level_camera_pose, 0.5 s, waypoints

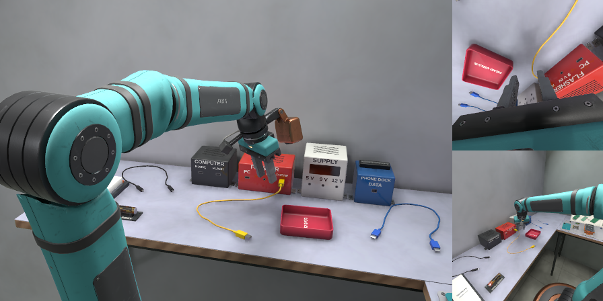R 108 434 959, 27 94 19, -58 0 81, 36. Camera 543, 0 36 93, 100 0 0
R527609490527594519442500581036

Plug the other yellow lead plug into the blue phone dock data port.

R514609472531595494519500598036
